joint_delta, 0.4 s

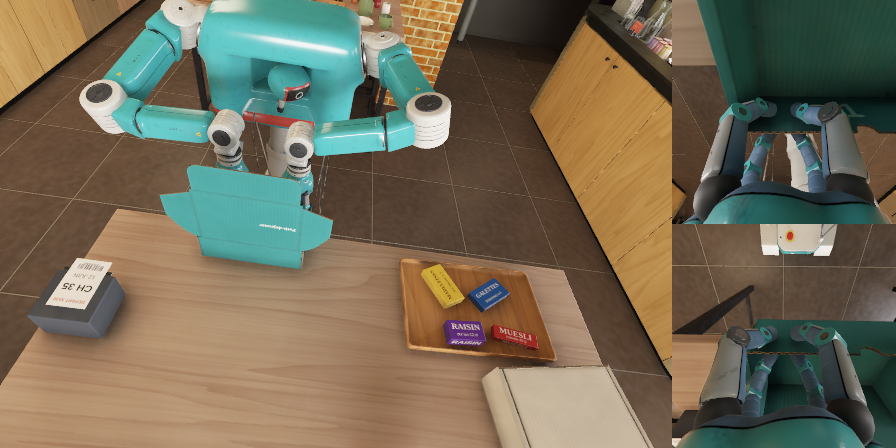R joints 67 32 -67 110 73 -96 42, 371 -76 917, 0 -1 -100, 70 71 0, 25, tips 0 -19 123, 19 0 123, 0 19 123, -19 0 123. L joints 86 40 -90 112 -94 72 45, 370 93 917, -1 -1 -100, 71 -70 0, 25, tips 0 19 123, 20 0 123, 0 -19 123, -19 0 123. Torso joints 479. Base. Camera 1056 166 1636, -66 5 -75, -8 99 13

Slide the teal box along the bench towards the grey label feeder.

R500500500500501500500486t500506500i491500500m500492500r509500500 L500500500500500500500485t500492500i492500500m500509500r509500500 B500500500
